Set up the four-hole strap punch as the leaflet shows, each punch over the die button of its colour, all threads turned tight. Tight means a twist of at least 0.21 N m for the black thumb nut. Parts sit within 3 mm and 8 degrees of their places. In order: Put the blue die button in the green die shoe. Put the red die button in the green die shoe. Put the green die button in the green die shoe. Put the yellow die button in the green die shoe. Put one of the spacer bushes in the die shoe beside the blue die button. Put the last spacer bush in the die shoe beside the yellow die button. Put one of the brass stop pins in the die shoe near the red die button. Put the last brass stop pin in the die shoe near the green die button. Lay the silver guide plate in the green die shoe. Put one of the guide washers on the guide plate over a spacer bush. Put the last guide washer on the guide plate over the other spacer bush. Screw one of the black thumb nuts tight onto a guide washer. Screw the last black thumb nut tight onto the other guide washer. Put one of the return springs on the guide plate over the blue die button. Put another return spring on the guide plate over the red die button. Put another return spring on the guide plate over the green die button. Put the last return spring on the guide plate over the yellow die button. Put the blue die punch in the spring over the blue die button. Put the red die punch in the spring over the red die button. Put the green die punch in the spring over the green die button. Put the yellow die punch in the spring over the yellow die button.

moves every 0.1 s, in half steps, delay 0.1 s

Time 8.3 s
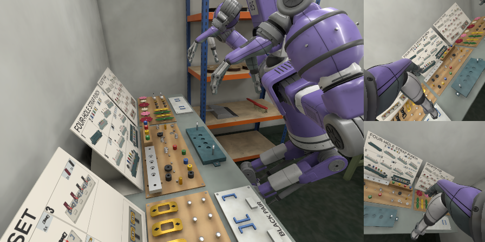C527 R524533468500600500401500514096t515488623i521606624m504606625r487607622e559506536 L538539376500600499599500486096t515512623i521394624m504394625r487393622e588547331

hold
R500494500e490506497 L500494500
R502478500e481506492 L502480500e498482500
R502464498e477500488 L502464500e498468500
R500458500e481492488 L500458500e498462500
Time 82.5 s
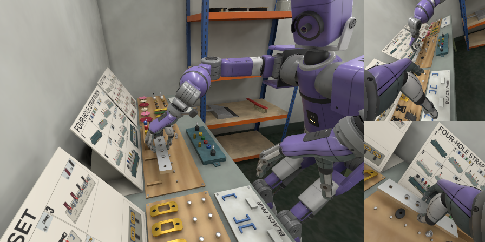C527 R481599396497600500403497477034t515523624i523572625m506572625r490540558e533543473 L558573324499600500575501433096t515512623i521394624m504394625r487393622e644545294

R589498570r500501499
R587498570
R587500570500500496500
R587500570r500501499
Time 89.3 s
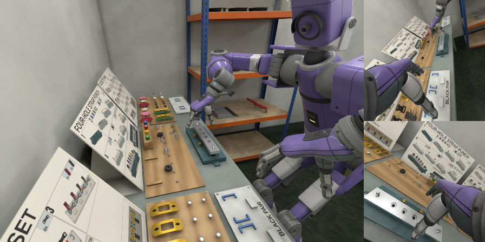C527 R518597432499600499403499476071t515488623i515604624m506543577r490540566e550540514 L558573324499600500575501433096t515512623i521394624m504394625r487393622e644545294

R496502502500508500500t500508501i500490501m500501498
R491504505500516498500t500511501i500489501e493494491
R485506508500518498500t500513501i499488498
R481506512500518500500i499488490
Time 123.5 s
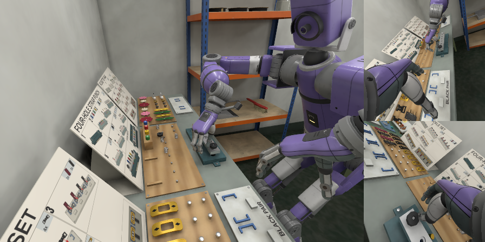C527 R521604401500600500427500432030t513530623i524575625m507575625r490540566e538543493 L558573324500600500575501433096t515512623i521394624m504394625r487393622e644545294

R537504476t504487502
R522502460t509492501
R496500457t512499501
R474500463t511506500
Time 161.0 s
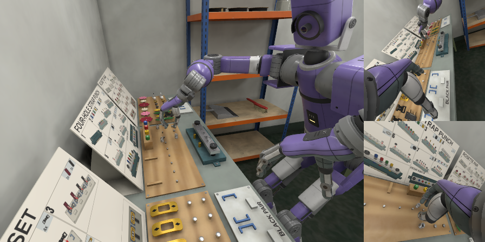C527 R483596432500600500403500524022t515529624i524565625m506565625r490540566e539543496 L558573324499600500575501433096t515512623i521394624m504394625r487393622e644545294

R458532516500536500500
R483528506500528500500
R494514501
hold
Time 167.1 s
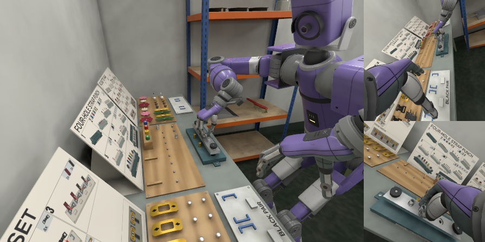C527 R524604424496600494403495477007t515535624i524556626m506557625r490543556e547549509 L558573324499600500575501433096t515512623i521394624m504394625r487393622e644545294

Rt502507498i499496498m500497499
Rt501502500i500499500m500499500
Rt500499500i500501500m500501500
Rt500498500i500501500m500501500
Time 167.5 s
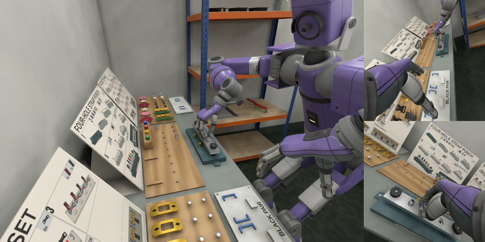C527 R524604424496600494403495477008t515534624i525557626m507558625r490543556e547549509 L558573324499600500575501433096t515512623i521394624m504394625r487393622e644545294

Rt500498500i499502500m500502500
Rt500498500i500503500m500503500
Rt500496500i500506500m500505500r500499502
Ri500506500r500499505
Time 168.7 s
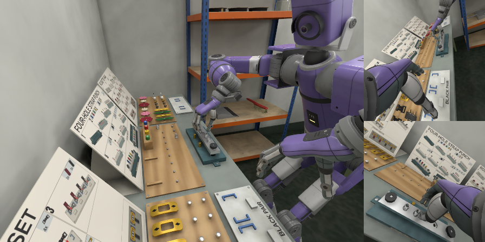C527 R522598425496600494403495477021t515529624i524565626m507565625r490540566e547546510 L558573324499600500575501433096t515512623i521394624m504394625r487393622e644545294

R417490544504500498500
R411498547504500498500e514490518
R411502545502500498500e509490511
R419510544502502498500
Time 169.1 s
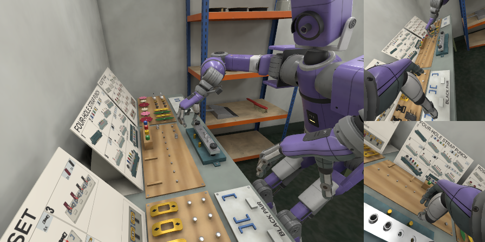C527 R504595435498600496403497477022t515528624i524565626m507565625r490540566e551543515 L558573324499600500575501433096t515512623i521394624m504394625r487393622e644545294

R432518537504502498500
R455526523504500498500
R477530510504500498500
R492520503
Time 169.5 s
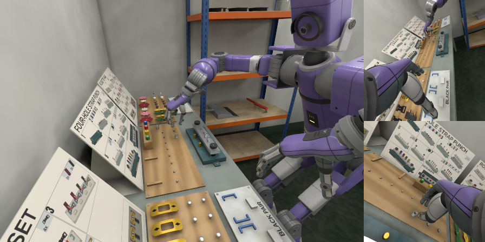C527 R491600442500600499403500477022t515528624i524565626m507565625r490540566e551543515 L558573324499600500575501433096t515512623i521394624m504394625r487393622e644545294

hold
hold
R502500500
R502502500
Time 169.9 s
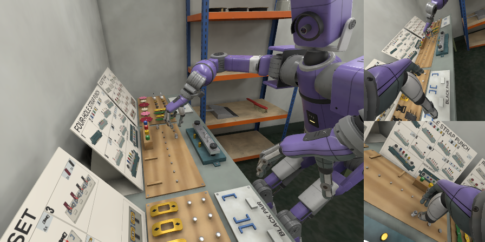C527 R490601443500600500403500477022t515528624i524565626m507565625r490540566e550544515 L558573324499600500575501433096t515512623i521394624m504394625r487393622e644545294

R502514498
R502530498
R504546498500498500500
R502552498t500503500i500496500m500497500
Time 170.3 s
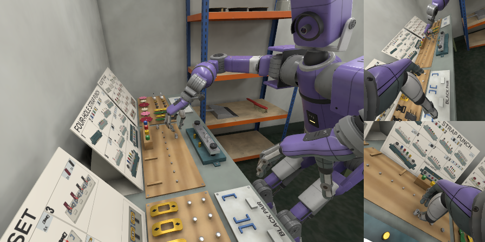C527 R491606442500600500403500477022t515528624i524565626m507565625r490540566e550545515 L558573324499600500575501433096t515512623i521394624m504394625r487393622e644545294

R502542500t500506500i500493500m500495500
R500528500m500495500
R500514500t500505500i500493500m500494500
Rt500505500i500493500m500494500
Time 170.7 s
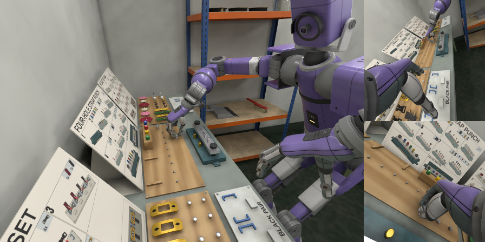C527 R491614442500600500403500477011t515533625i524559626m507560626r490540566e550549514 L558573324499600500575501433096t515512623i521394624m504394625r487393622e644545294

Rt500500499i500493500m500497500
Rt501504498i499497498m500499498
Rt501510497i499497498m499498498r500500498
R500496500t502511497r500500497
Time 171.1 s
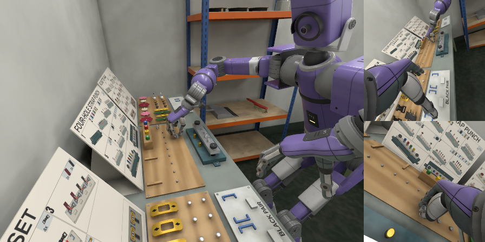C527 R491614442500600500403500477008t514533624i524555626m507557625r490540566e550550514 L558573324499600500575501433096t515512623i521394624m504394625r487393622e644545294

R500482500t502508498
R504462498t501506499i499496498r500500497
R523444492i499495498r500500497
R546436487e507468511
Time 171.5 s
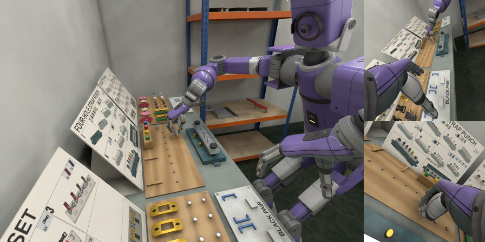C527 R492608442500600500403500477007t515535624i524557626m506558625r490540562e550548514 L558573324499600500575501433096t515512623i521394624m504394625r487393622e644545294

R573454479t501506498r500500497
R593478474502500500500t501508497m500497498
R599494472i498494498m500496498r500501497
R591500475t502509497
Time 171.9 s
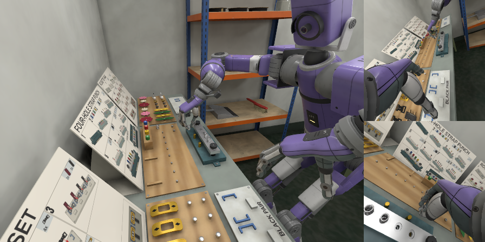C527 R509600437499600500403499477006t515536624i524557626m506558625r490540559e552544516 L558573324500600500575501433096t515512623i521394624m504394625r487393622e644545294

R570506481r500501498
R546510487r500501499
R521508492r500501499
R506504497
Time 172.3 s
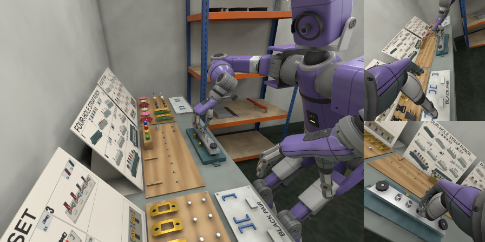C527 R522601433499600500403499477006t515536624i524557626m506557625r490541557e551545515 L558573324499600500575501433096t515512623i521394624m504394625r487393622e644545294

Rm500497499r500501499
hold
R500502500498500500500
R500504502496500502500
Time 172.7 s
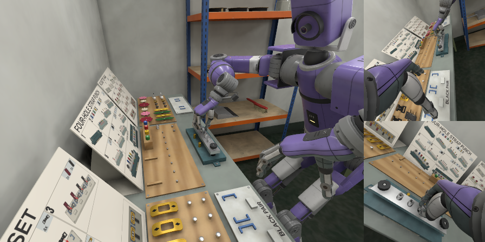C527 R522601433500600500403500477006t515536624i524557626m506558625r490543556e550546514 L558573324499600500575501433096t515512623i521394624m504394625r487393622e644545294

R502508502494500503500
R502508502
R500506500
hold
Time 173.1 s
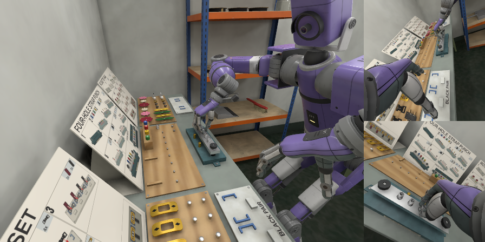C527 R522603433498600497403497477006t515536624i524557626m506558625r490543556e552547516 L558573324499600500575501433096t515512623i521394624m504394625r487393622e644545294

R500502500
hold
R498500500
R498500498
R502500498
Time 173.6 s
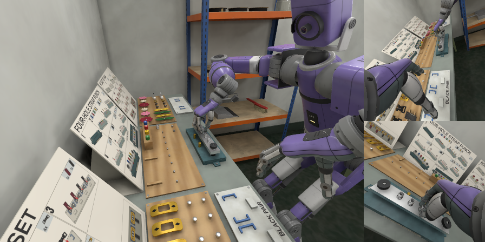C527 R522603433498600497403497477006t515536624i524557626m506558625r490543556e552547516 L558573324499600500575501433096t515512623i521394624m504394625r487393622e644545294

hold
hold
R500504502
R500506500
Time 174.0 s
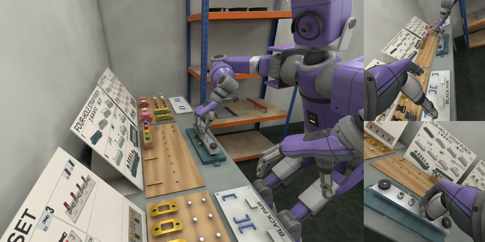C527 R522603433498600497403497477006t515536624i524557626m506558625r490543556e552547516 L558573324499600500575501433096t515512623i521394624m504394625r487393622e644545294

Rt501508498i498493498
R498502500
hold
hold
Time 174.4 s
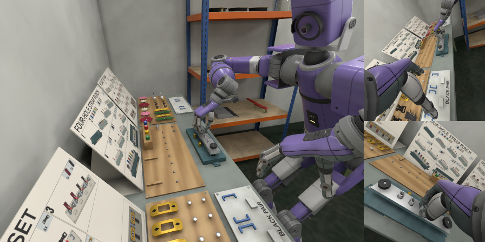C527 R522604433498600497403497477007t514535624i523556626m506557625r490543556e552548516 L558573324499600500575501433096t515512623i521394624m504394625r487393622e644545294

Rt501507498i499495498m500498499
Rt500502500i500498500m500499500
Rt500499500i500501500m500501500
Rt500499500i500501500
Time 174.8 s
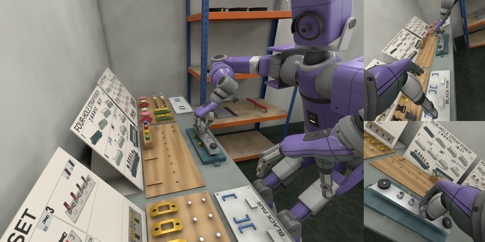C527 R522604433498600497403497477008t514535624i523557626m506558625r490543556e552548516 L558573324499600500575501433096t515512623i521394624m504394625r487393622e644545294

Rt500498500i500502500m500502500
Rt500498500i500503500m500503500
Rt501495500i500507500m500506500r500499502
Rt501494500i500506499r500499505
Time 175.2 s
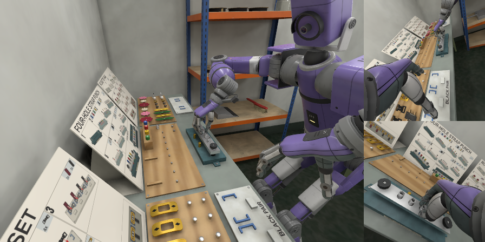C527 R522604433498600497403497477012t514533624i523559626m506560625r490543556e552548516 L558573324499600500575501433096t515512623i521394624m504394625r487393622e644545294

Rm500503500r500498506
Rt501499500r500498506
R500496500t500501500r500499505
R500484500t500502500r500500504
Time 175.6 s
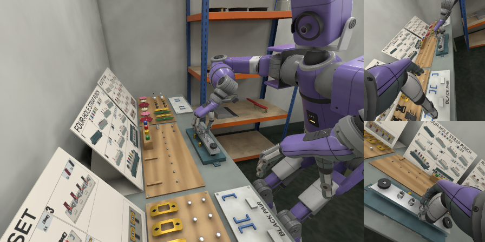C527 R522604433498600497403498477022t515528624i523565625m506564625r490540563e552548516 L558573324499600500575501433096t515512623i521394624m504394625r487393622e644545294

R498470502t500501500i500501500m500501500
R485460508t500499500e505474507
R466460521500502500500t500499500e512472515
R442474534500512500500
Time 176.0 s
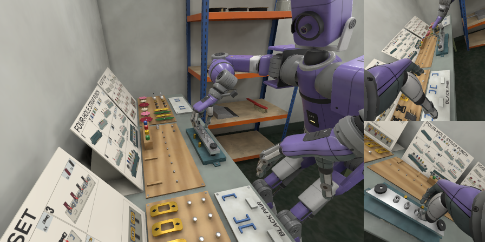C527 R520597434498600497403497477022t515528624i524565625m506565625r490540566e552545517 L558573324499600500575501433096t515512623i521394624m504394625r487393622e644545294

R425490544500524500500
R417500548500532500500
R415500547500536500500
R419500546500538498500
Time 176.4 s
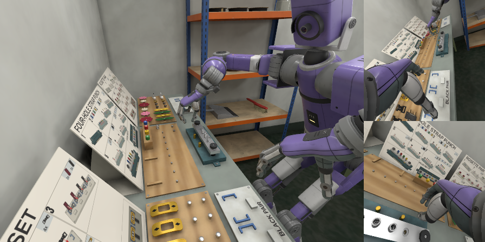C527 R504595444498600497400498495022t515528624i524566625m506565625r490540566e554543519 L558573324499600500575501433096t515512623i521394624m504394625r487393622e644545294

R416500550502538498500
R417502548502538500500
R417500548502538500500
R415500547502538500500e477494469
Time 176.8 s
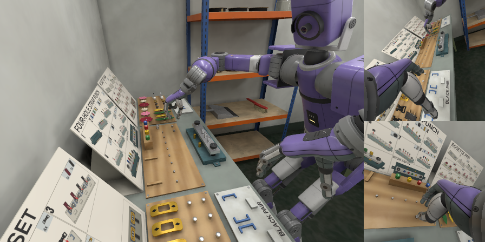C527 R486595455499600498403499523022t515528624i524566625m506565625r490540566e551543516 L558573324499600500575501433096t515512623i521394624m504394625r487393622e644545294

R417502548502538500500
R427510543500538500500
R440520536500538500500
R459526522502538500500
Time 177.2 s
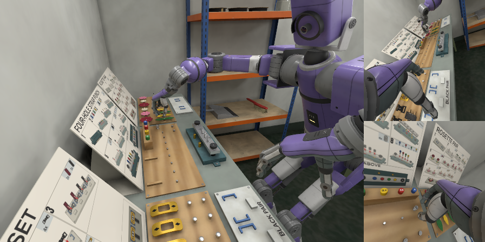C527 R470597465500600498413501550022t515528624i524566625m506565625r490540566e546543508 L558573324499600500575501433096t515512623i521394624m504394625r487393622e644545294

R481528508502536500500
R494520501502522500500
hold
hold
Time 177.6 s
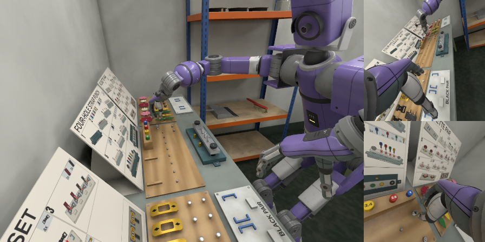C527 R466601467500600499425501566022t515528624i524566625m506565625r490540566e541545501 L558573324499600500575501433096t515512623i521394624m504394625r487393622e644545294

hold
R498516500
R498532498
R498546498
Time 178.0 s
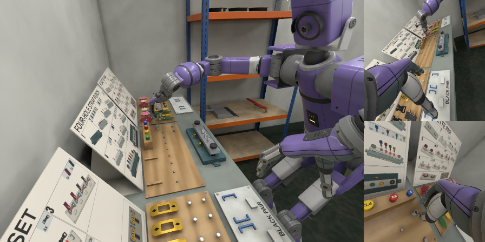C527 R466604467500600500425500566022t515528624i524566625m506565625r490540566e541546500 L558573324499600500575501433096t515512623i521394624m504394625r487393622e644545294

R498550498502500502500t500503500i500498500m500498500
R500542500t500505500i500495500m500496500
R500528500t500505500
R500516500t500505500i500495500m500496500
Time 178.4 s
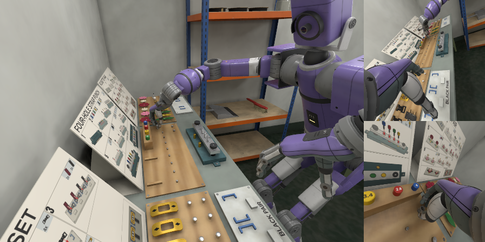C527 R465613467499600500425499566017t515531624i524563625m506563625r490540566e541550499 L558573324499600500575501433096t515512623i521394624m504394625r487393622e644545294

Rt500504500i500495500m500496500
Rt500504500i500495500m500496500
Rt500500499i500499500m500496500
Rt500503499i500498499m501500500
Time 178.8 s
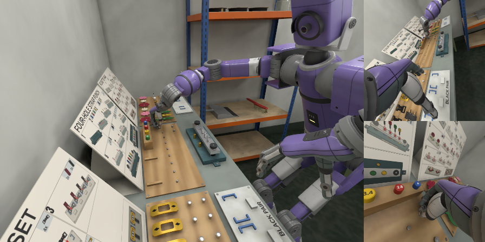C527 R465614466499600500425499566010t515534625i524558626m506559625r490540566e541551498 L558573324499600500575501433096t515512623i521394624m504394625r487393622e644545294

Rt501508498i499497499m500499499r500500499
Rt501511497i499496498m500498498r500500497
R500496500t501508498i499497499
R500486500i499496498m500496498r500500497
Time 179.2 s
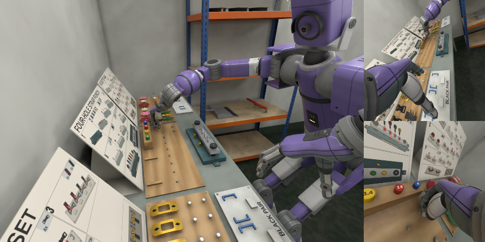C527 R465614466499600500425499566007t514536624i524558625m506559625r490540564e541551498 L558573324499600500575501433096t515512623i521394624m504394625r487393622e644545294

R502472500r500500497
R510456497i499495499
R521446492t502507498r500500497
R542450480500490500500r500501497
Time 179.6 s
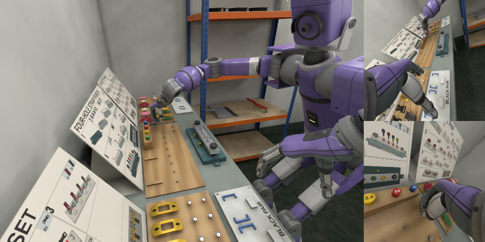C527 R467607466499600500425499566007t514536624i524558625m506559625r490540561e541548500 L558573324499600500575501433096t515512623i521394624m504394625r487393622e644545294

R563464472500476498500
R576478468500468498500t502508497i499495498r500501498
R580494466498464498500t502509497m500495498r500501498
R582500464498462498500
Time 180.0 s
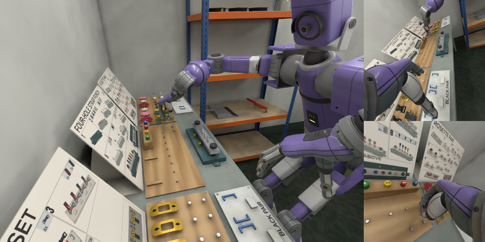C527 R480600460499600500414499552007t515536624i524558625m506559625r490542558e545545507 L558573324499600500575501433096t515512623i521394624m504394625r487393622e644545294

R582502464500462498500r500501499e523494533
R584502465500462500500e521490528
R582500464500462500500e521496528
R582502464500462498500
